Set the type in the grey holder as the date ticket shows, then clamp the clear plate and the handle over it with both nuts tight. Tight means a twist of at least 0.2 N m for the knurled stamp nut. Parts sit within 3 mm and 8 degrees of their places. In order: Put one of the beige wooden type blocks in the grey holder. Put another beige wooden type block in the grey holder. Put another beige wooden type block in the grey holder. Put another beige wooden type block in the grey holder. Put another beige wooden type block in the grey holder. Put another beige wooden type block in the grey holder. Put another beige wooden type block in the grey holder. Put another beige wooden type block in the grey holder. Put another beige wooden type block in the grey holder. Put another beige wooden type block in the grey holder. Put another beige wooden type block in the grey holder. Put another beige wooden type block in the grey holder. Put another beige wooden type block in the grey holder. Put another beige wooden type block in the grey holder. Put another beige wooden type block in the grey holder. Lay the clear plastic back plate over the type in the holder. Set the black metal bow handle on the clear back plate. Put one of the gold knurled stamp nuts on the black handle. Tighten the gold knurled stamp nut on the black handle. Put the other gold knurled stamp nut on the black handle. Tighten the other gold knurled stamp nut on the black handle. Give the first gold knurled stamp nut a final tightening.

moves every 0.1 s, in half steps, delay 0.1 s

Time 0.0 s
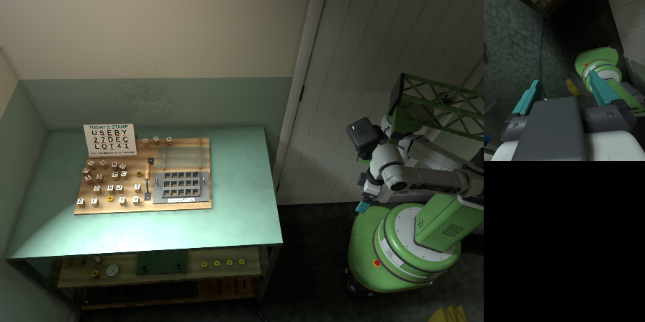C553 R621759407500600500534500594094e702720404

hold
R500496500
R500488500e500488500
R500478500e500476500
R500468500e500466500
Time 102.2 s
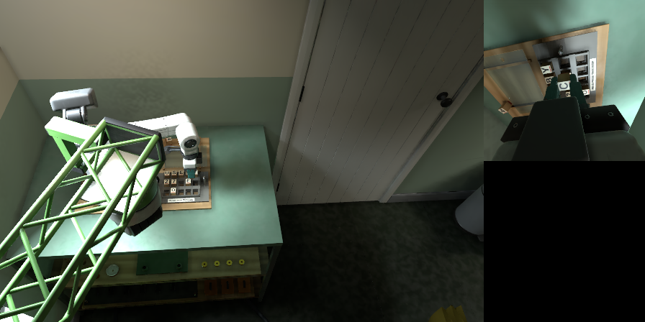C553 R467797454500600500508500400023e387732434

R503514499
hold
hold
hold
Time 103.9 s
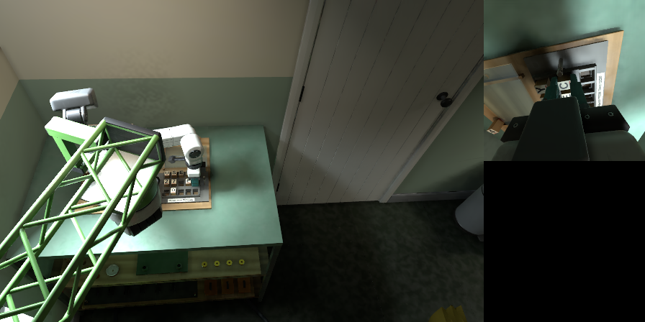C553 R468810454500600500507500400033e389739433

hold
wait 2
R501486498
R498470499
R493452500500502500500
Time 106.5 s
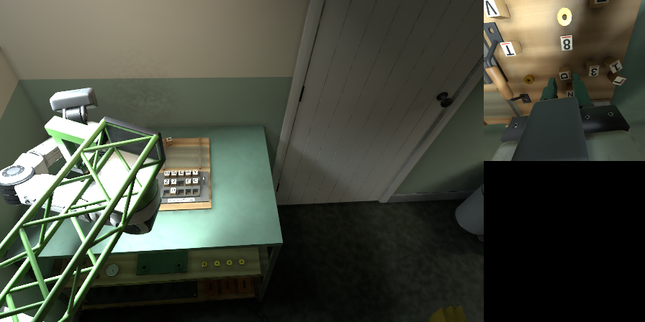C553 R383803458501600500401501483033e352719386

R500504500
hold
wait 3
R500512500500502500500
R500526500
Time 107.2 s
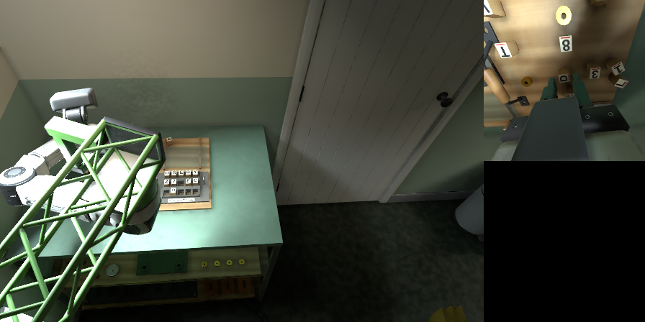C553 R383804458500600500401500483033e352720386

R500532500
R500528500
R500516500
hold
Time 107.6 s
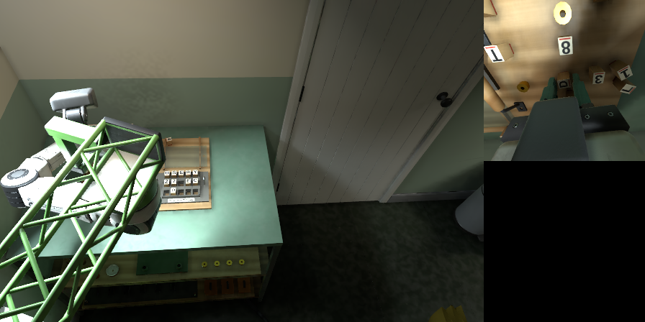C553 R383810458500600500401500484033e353724387

hold
R501498498500500500467
hold
R500500500
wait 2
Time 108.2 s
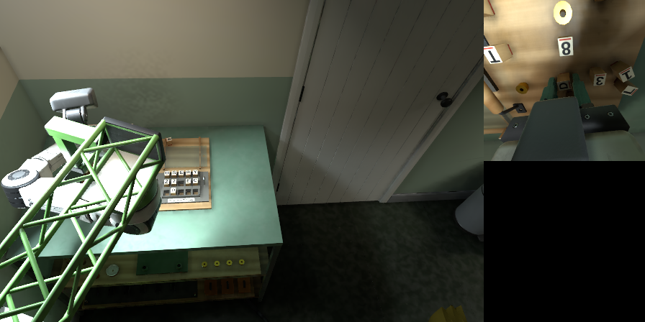C553 R383810458500600500401500484027e353724387

hold
hold
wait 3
R500486500
R500472500
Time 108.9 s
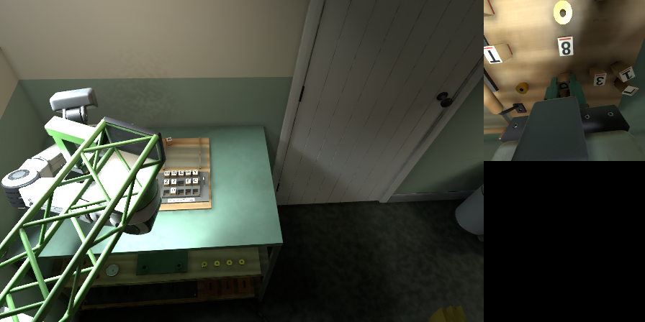C553 R383810458500600500401500484023e353723386

R503456499
R511448498500496500500
R531446497500484500500e497466505
R555452496500470500500e502472518
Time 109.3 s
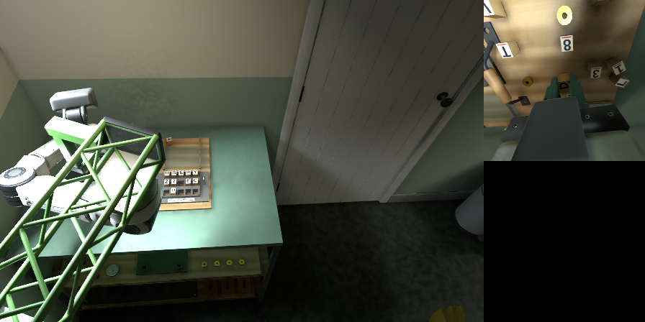C553 R384801458500600500402500481023e352717386

R584462494499452502500e506480531
R603470490499436502500
R612478488500430500500
R613482490498426499500
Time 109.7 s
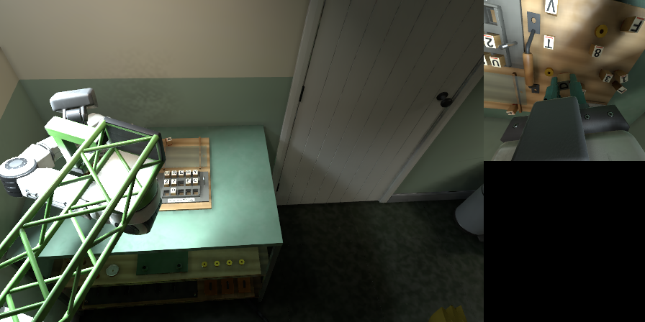C553 R403793457499600500416500446023e354716395

R615484491498426499500e531534562
R617486492500426500500e538534569
R618488490500426500500e545530573
R613490490500426500500e554526577
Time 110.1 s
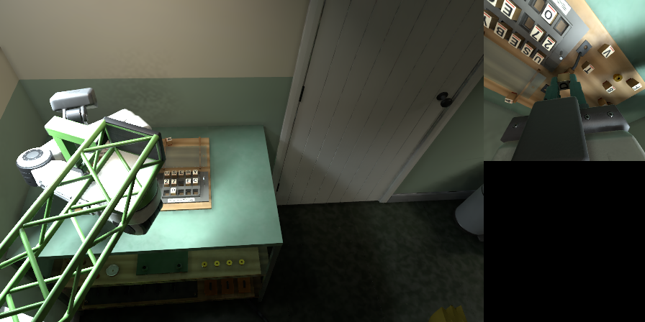C553 R428790455500600500456500410023e362722409

R606502490500432500500
R593514491500442500500
R567530494500460500500
R543540497501476498500
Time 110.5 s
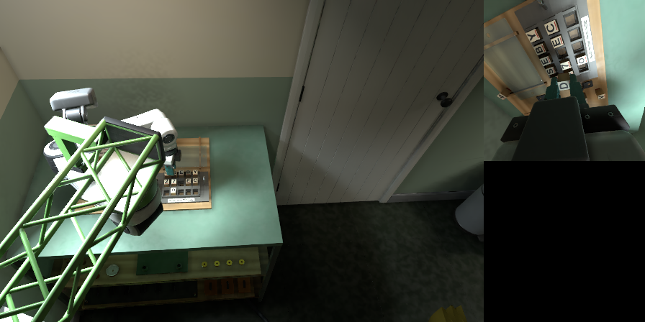C553 R449791453500600500501500400023e374729422

R521540497
R508530498
R501516498500500500500
hold
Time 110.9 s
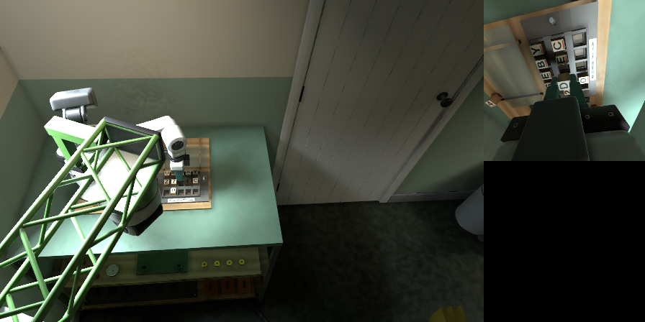C553 R453798452500600500508500400023e376734423

hold
R500498500
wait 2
R500510500
R500524500
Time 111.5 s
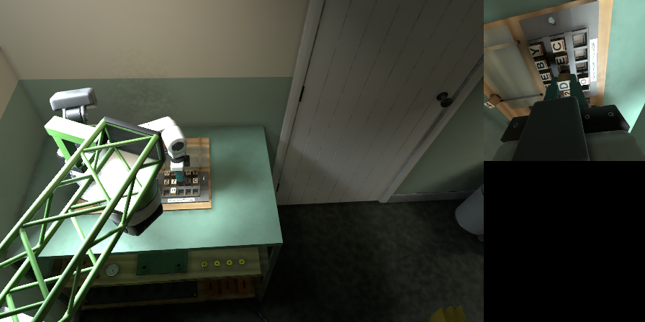C553 R453799452500600500508500400023e376735423

R500532500
R499534502
R502530501e504508501
R502524501
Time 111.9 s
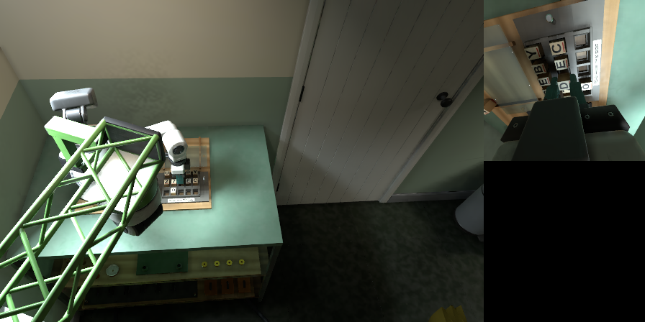C553 R453806453500600500508500400023e377738422

R500518500
R498516499500500500510
hold
R500502500
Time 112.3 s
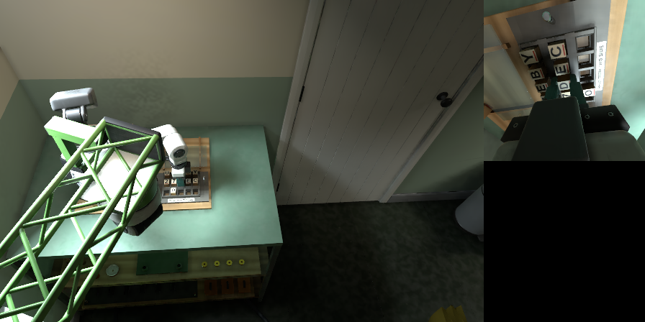C553 R453810453500600500508500400023e377739422

hold
hold
hold
R500486500
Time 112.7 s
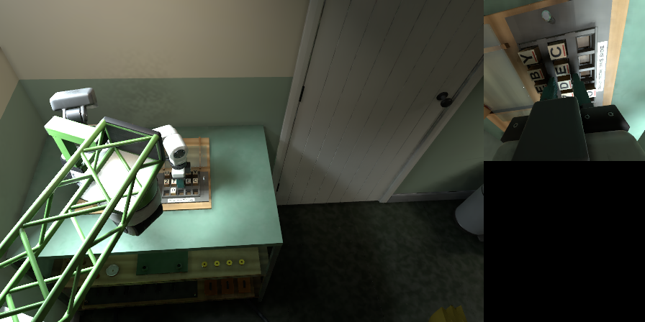C553 R453810453500600500508500400033e377739422

R500470500
R496450499500498500500
R484438502500494500500
R462438503500488500500
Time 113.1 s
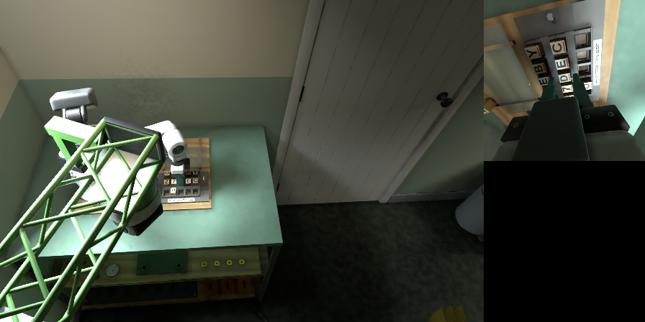C553 R452801453500600500510500400033e375734422

R441450506500480500500
R414466509500470500500
R396480512500462500500e444480429
R383494513500458500500e447486421
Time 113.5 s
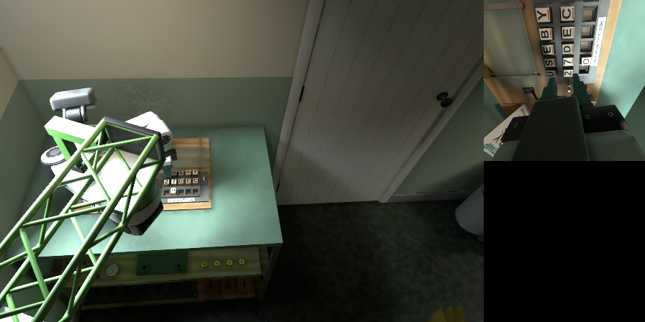C553 R434793455500600500530500405033e365729410

R381502512500458500500e454492421
R381506512499458502500e463496427
R381506512499456502500e469496431
R381506512500456500500e476500436
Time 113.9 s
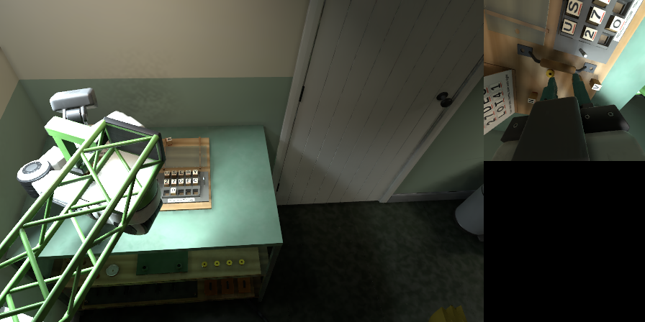C553 R409794457500600500559500419033e356728394

R380506513502458501500e480498443
R382506514502458501500e485498454
R383504513500456500500e490500462
R381504512500456500500e493500471
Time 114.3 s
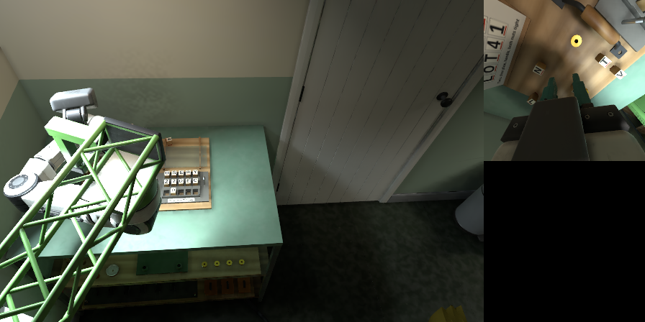C553 R383795460500600500581500442033e353728384

R381506512501458503500e495498479
R387512510501464503500e498500489
R398516511502470501500e501504496
R421522510502480501500
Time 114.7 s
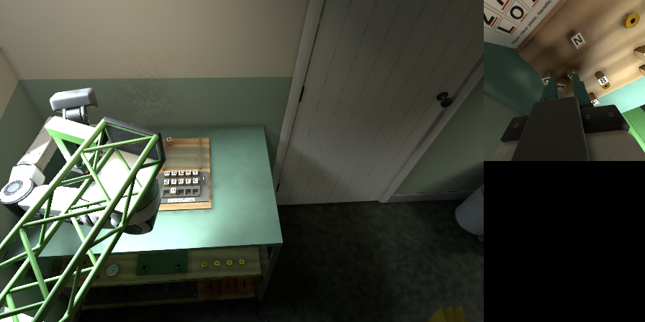C553 R359797462500600500594500466033e352728381

R445528506500490500500
R472528503
R490526500
R500516500
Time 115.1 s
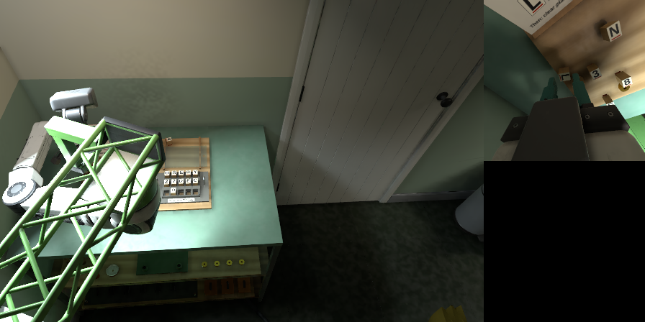C553 R351803463500600500596499470033e353732382

R502506501
hold
hold
hold
R502512501
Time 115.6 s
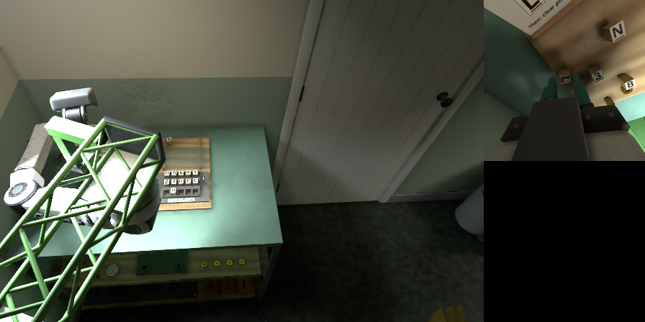C553 R351804463500600500595500470033e353732382

R502524501499502502500
R502530501
R500528500
R500518500
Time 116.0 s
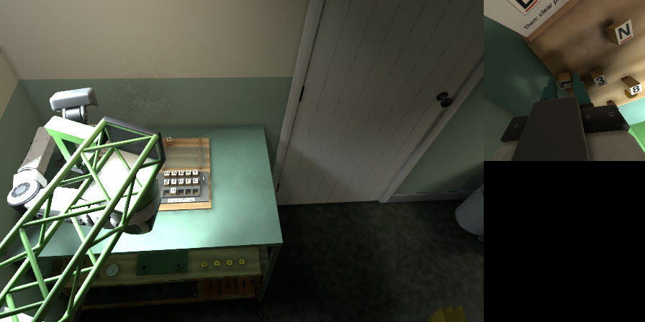C553 R352810463500600499595500469033e355735383

hold
hold
R500498500502500501467
hold
hold
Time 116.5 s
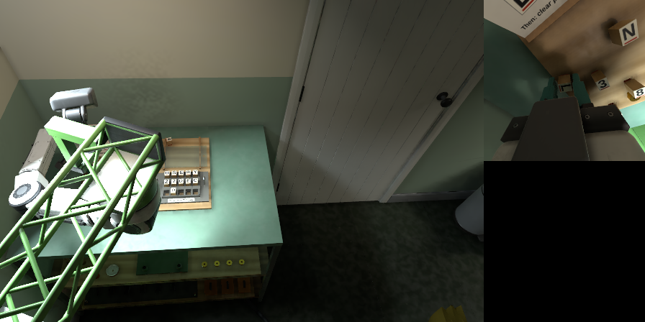C553 R352811464499600500595501469033e355735383

hold
hold
hold
hold
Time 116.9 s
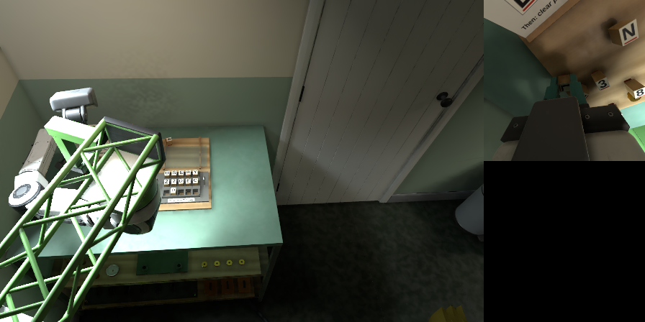C553 R352810464499600500595501469023e355735383

hold
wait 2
R500486500
R501468498
R504446498500496500500e489468495
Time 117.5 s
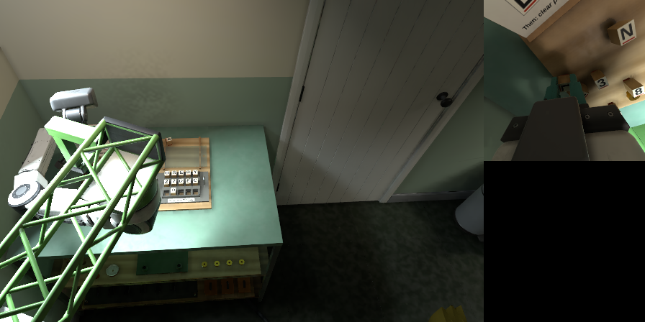C553 R352807464499600500595501469023e354734382

R511432498499492497500e487460494
R527428492498480499500
R548436486500464500500
R576454481500446500500
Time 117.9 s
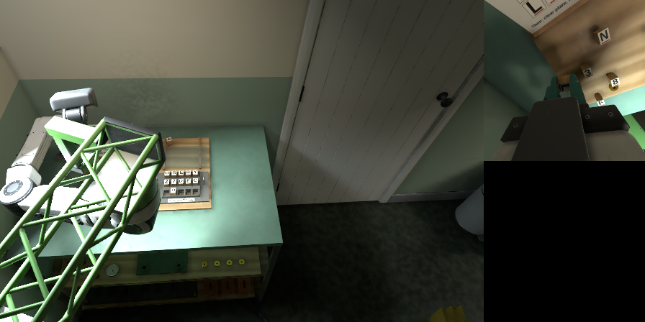C553 R357793462499600500599501484023e352727380

R597472474498432499500e500506490
R612490470498422499500e502514494
R616502467501418498500
R619508467501418498500
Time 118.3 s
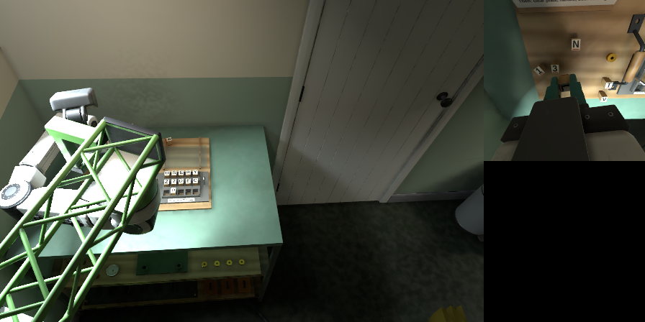C553 R380790456499600500592501538023e352730378

R621508468500418500500
R619508470498416499500e520544528
R618508468499416497500e523546530
R619508467501416498500
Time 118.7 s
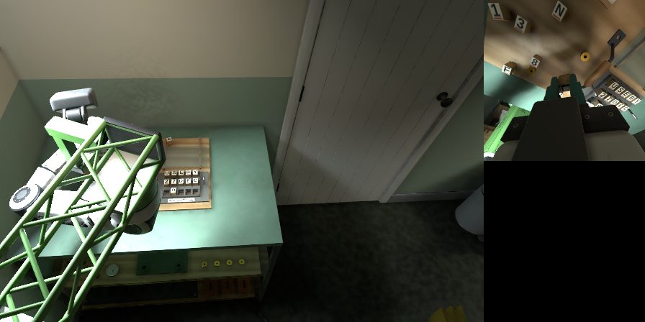C553 R405792449500600500554500584023e356740383

R619508467500418500500e539558546
R612510470500426500500e533526558
R603512473500436500500e523496566
R583516477500456500500e522500556
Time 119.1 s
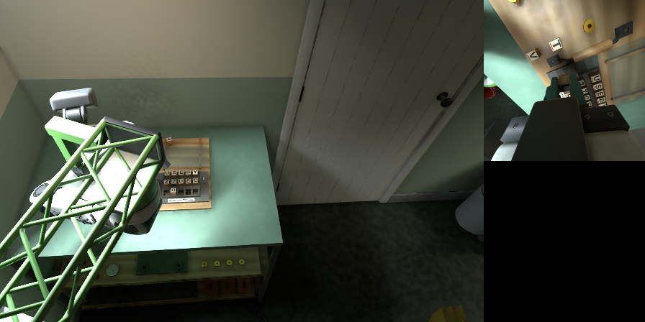C553 R429794443499600500502500600023e363746395

R562518484499478497500e524516536
R534520489499492497500
R513520495500496500500
R504514498
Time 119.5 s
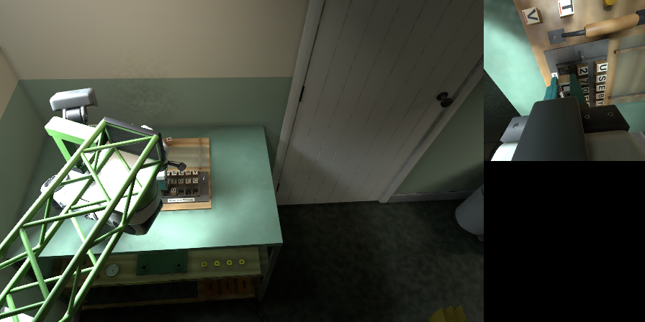C553 R438798440500600500491500600023e367749400

R500504500500500500500
R500500500
hold
hold
R499510502
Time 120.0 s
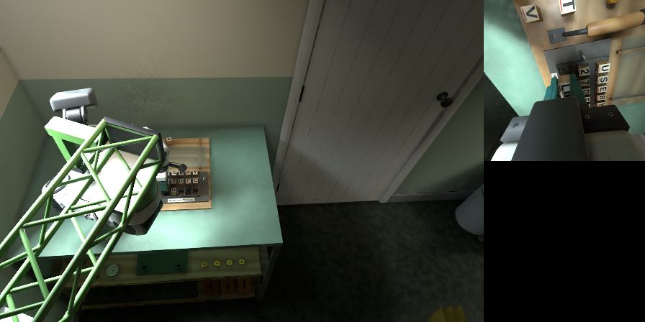C553 R438799440500600500491500600023e367750399

R497524501500502500500
R498532499
R498534499
R500530500
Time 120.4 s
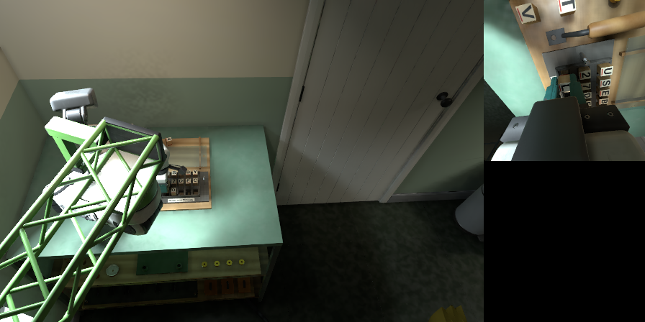C553 R438804440500600500492500600023e367752397

R499524502
R500520500
R500516500500500500510
R500510500
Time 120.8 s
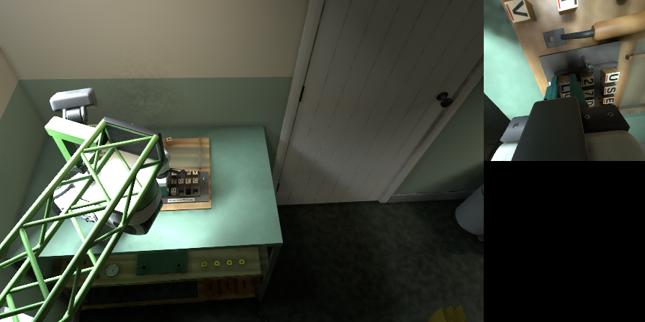C553 R438810440500600500492500600023e368754396

hold
hold
hold
hold
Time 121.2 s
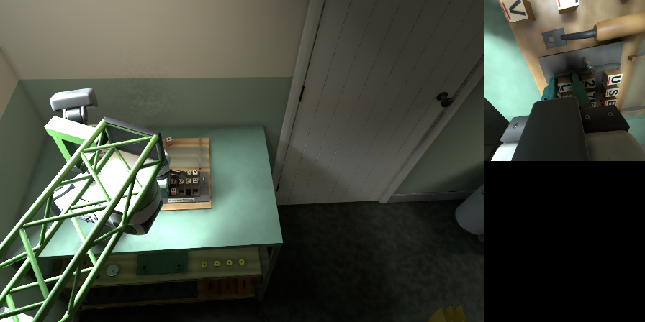C553 R438810440500600500492500600033e368755396

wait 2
R500486500
R498472499500504500500e493482507
R496462499500516500500e488470511
R492460502500532500500e484462513
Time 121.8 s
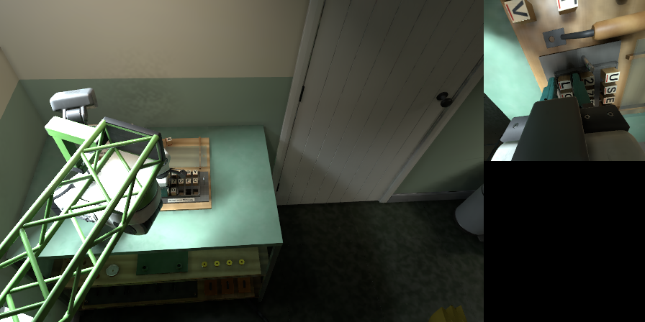C553 R437807440500600500495500600033e367751397

R484468502500556500500e478452512
R479476503500578500500e476446508
R473482504500588500500e474442502
R473486504498592499500e477442499
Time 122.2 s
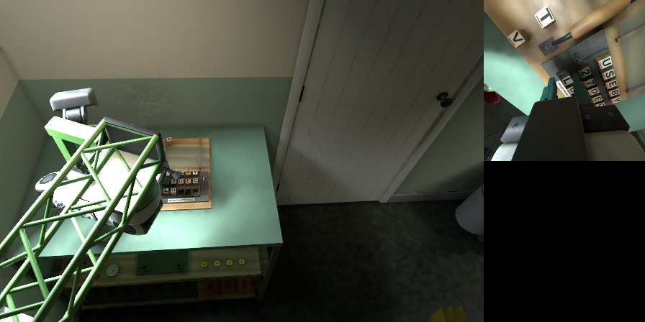C553 R434800441500600500540500592033e362740399

R472490503498594499500e479446495
R471492504500594500500e480450494
R471494504500594500500e483452493
R471494504500594500500e484452492
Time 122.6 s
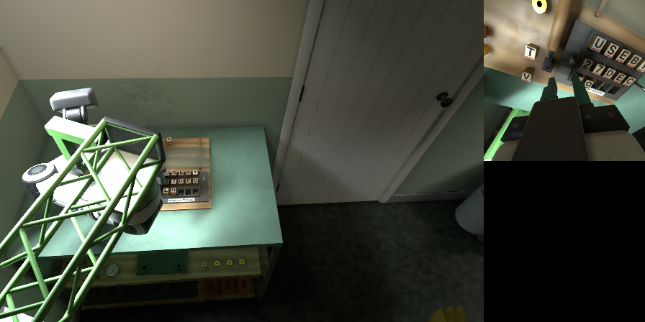C553 R428798442500600500589500545033e358729398

R469496503500594500500
R469498503500594500500
R471496504500594500500
R469498503500594500500
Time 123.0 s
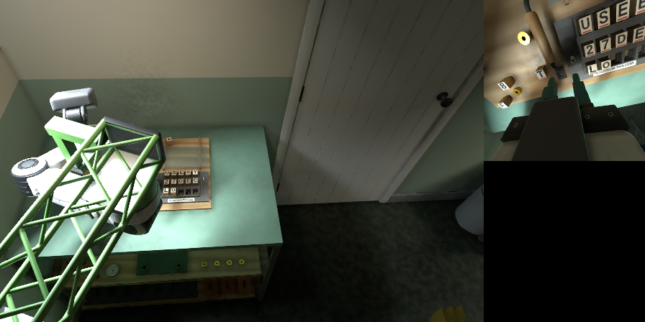C553 R421798443500600500597500477033e355720395

R469500503500594500500e492464490
R469500506500594500500e493462493
R471502504500594500500e494468491
R471506504500592500500e496474492
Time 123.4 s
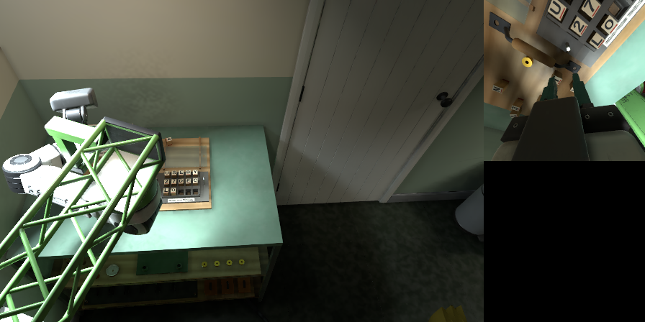C553 R414798444500600500560500420033e353713393

R472512503500580500500e497488491
R476518503500562500500e499496494
R486524500500538500500
R494526501500516500500
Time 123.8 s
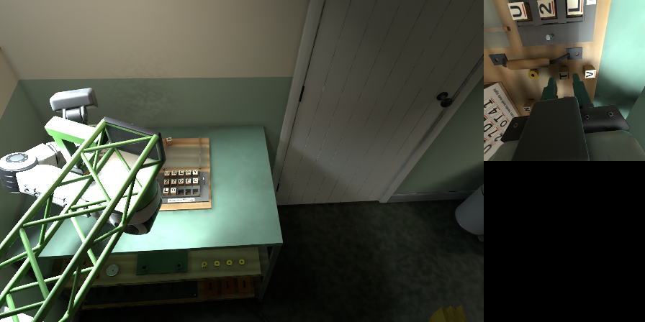C553 R409801444500600500512500401033e353712392

R500516500
hold
hold
R500500500
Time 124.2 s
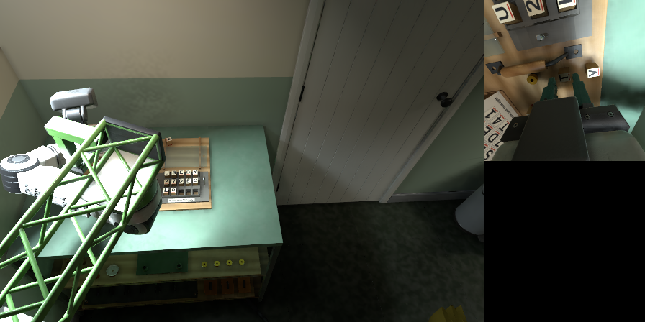C553 R409804444500600500508500400033e353713392

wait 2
R501512498
R503526499502502501500
R503532499
R500528500
